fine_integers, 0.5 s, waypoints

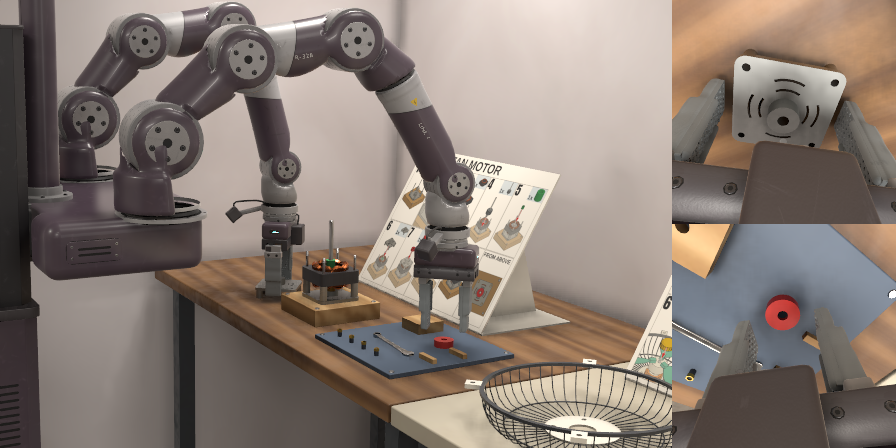R 500 -271 41, 0 -1 -100, 71 -71 1, 50. L 422 162 15, 0 0 -100, -61 -79 0, 94. Base. Camera -441 -1586 493, 48 86 -18, 87 -49 2
49993,-27125,4085,28929,11979,9,4989,42166,16226,1520,-29698,10105,21,9370,0,0,0

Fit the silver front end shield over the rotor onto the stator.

50036,-27061,4082,28933,11981,9,4989,42166,16226,1520,-29806,9967,-30,6508,0,56,4
